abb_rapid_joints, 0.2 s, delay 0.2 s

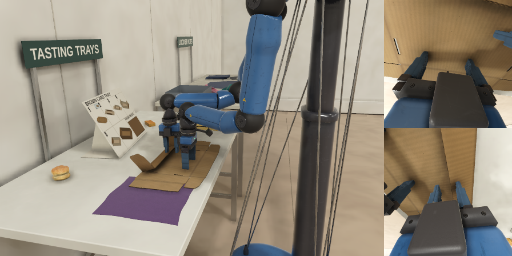R joints -22 16 76 1 -93 -70, 487 -47 34, -4 0 -100, 100 3 -4, 38. L joints -32 1 91 0 -92 33, 383 25 15, 1 0 -100, 3 -100 0, 94. Torso joints 780. Base. Camera 0 1209 531, 28 -92 -28, -96 -29 -2
T_ROB_R: MoveAbsJ [-22.0,15.8,75.5,0.7,-93.5,-69.7], vmax, fine, tool0;
T_ROB_R: g_MoveTo 38.0;
T_ROB_L: MoveAbsJ [-31.9,0.8,91.3,0.0,-91.9,33.4], vmax, fine, tool0;
T_ROB_L: g_MoveTo 93.9;
Set_torso [780.3];
Set_base [0.0,0.0,0.0];

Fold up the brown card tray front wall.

T_ROB_R: MoveAbsJ [-21.8,16.9,71.7,1.3,-92.6,-70.1], vmax, fine, tool0;
T_ROB_L: MoveAbsJ [-31.5,1.0,89.1,0.4,-89.9,33.0], vmax, fine, tool0;
T_ROB_L: g_MoveTo 94.0;
Set_torso [778.9];
